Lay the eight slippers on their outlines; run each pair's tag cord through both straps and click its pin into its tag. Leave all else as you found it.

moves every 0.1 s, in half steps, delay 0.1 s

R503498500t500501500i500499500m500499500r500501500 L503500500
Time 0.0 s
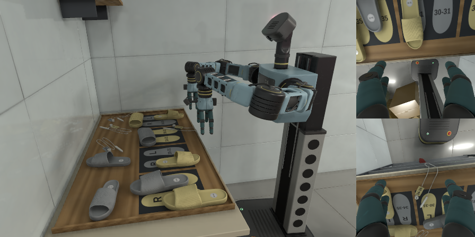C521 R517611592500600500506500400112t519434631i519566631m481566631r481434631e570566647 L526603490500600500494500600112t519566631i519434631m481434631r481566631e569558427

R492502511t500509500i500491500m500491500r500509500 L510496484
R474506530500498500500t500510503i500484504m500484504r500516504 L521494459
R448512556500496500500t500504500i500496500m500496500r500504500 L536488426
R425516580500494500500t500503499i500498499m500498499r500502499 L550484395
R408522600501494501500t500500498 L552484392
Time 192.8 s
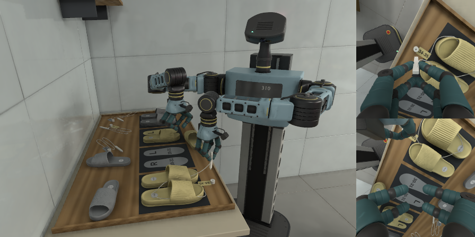C521 R496599472500600500423500436022t519481609i519519609m481519609r481481609e471567540 L526619452500600501423500436003t519510630i519491631m481496630r481505630e599565428

L508522494500502497500
L513544487500502494500
L513556487500500494500
L510550490499500496500
L506532497
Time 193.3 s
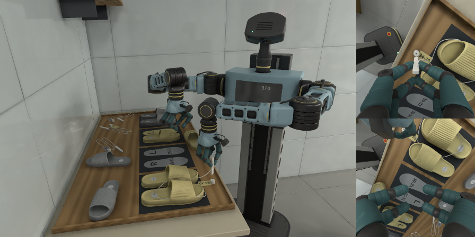C521 R496599472500600500423500436022t519481609i519519609m481519609r481481609e471567540 L527626451502600501423502437003t519510630i519491631m481496630r481505630e599567427

L504516501
L504504501500500500500
hold
hold
hold
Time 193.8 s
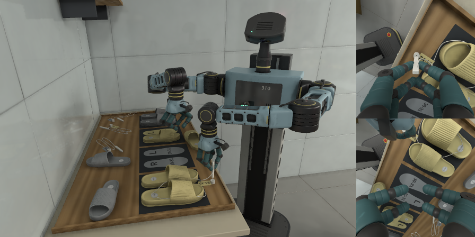C521 R496599472500600500423500436022t519481609i519519609m481519609r481481609e471567540 L528629450503600501423503437003t519510630i519491631m481496630r481505630e599569427

L501504501
L501508501
L501510501
L503510500
L503510500
L503512500
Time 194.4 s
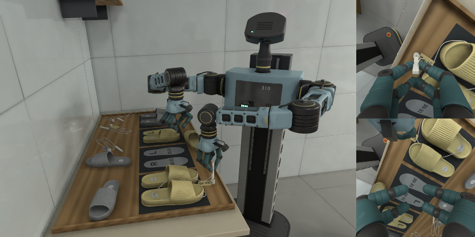C521 R496599472500600500423500436022t519481609i519519609m481519609r481481609e471567540 L527630450503600501423503437003t519510630i519491631m481496630r481505630e599570427

L503512500
L503514500
L503514500
L501516501
hold
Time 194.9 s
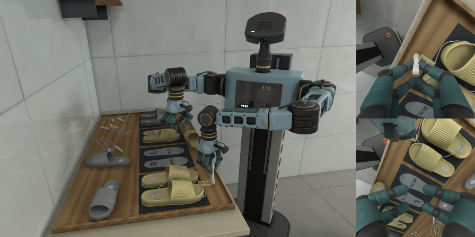C521 R496599472500600500423500436022t519481609i519519609m481519609r481481609e471567540 L528632450503600500423503437003t519510630i519491630m481496630r481505630e599571428

hold
L503510500
hold
hold
L503500500
L503492500
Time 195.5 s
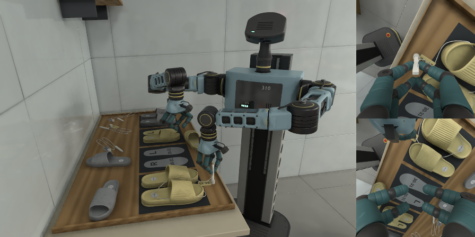C521 R496599472500600500423500436022t519481609i519519609m481519609r481481609e471567540 L528632450503600500423503437003t519510630i519491630m481496630r481505630e599571428

L503482500
L503476500
R504498501500500500500 L503478503
hold
hold
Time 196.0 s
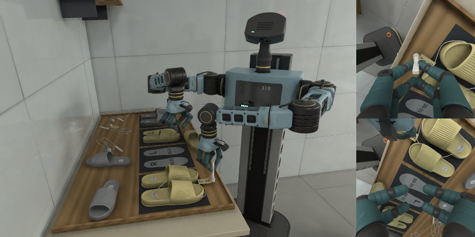C521 R496599472500600500423500436022t519481609i519519609m481519609r481481609e471567540 L528629450503600501423503437003t519510630i519491630m481496630r481505630e599569427

L503498500
hold
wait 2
L503506500
L503512500
L503516500
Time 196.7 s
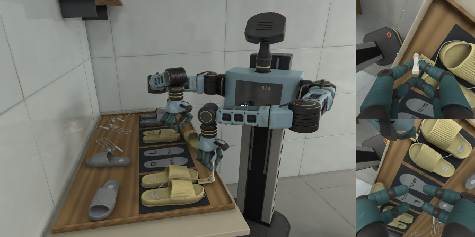C521 R496599472500600500423500436022t519481609i519519609m481519609r481481609e471567540 L528629450503600501423503437003t519510630i519491630m481496630r481505630e599569427

L501516501
L503512503
hold
hold
L503500500
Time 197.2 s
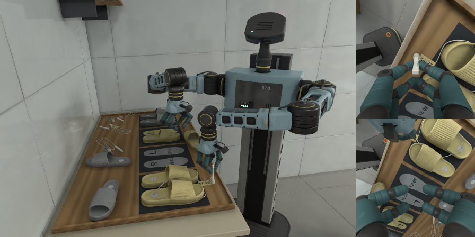C521 R496599472500600500423500436022t519481609i519519609m481519609r481481609e471567540 L528632451503600501423503437003t519510630i519491630m481496630r481505630e599571427

hold
hold
Lt500488495i500519490m500517490r500483490
Lt500501500i500501500m500499500r500499500
Lt500502500i500498500m500498500r500502500
Lt500504500i500496500m500496500r500504500
